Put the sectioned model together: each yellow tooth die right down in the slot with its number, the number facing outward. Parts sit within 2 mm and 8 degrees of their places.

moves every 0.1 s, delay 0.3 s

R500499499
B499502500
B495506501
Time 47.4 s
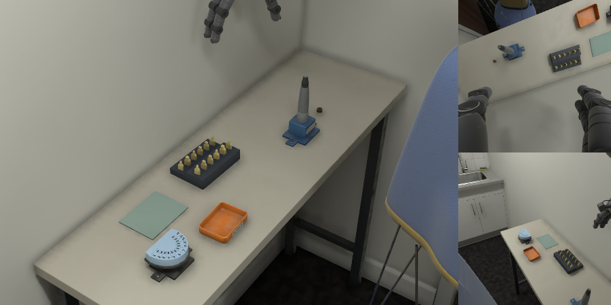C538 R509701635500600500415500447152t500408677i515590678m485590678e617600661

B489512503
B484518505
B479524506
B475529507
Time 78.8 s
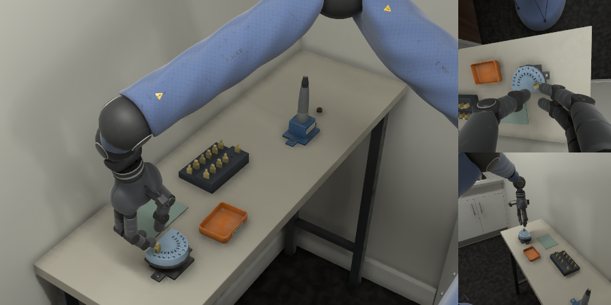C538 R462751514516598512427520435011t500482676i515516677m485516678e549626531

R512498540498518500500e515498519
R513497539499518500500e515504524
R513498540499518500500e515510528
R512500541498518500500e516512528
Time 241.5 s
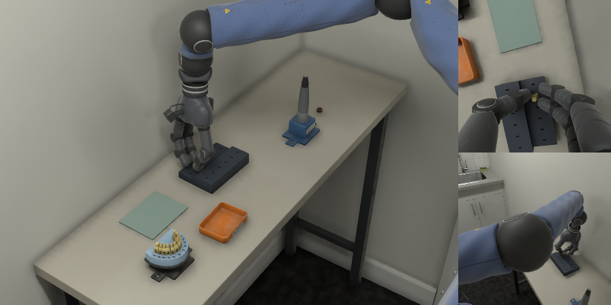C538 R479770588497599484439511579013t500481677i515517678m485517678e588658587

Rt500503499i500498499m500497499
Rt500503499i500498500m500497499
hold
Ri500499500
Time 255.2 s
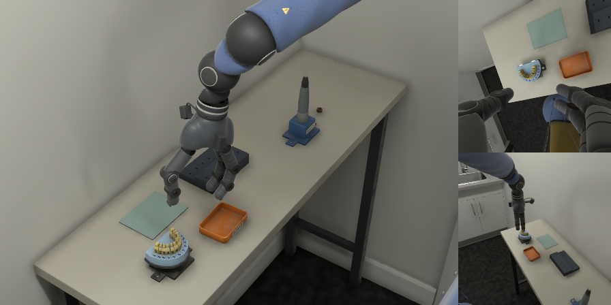C538 R483732517482598488581522554078t500449677i515549678m485549678e599602554

hold
hold
hold
hold
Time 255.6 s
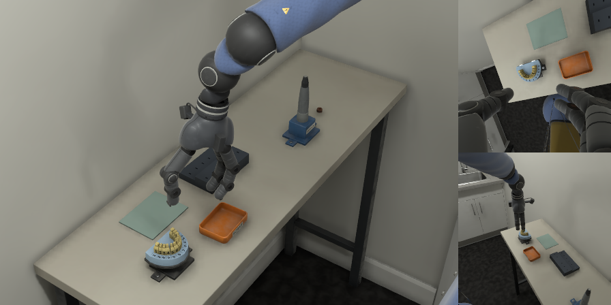C538 R483732517482598488581522554078t500449677i515549678m485549678e599602554

done
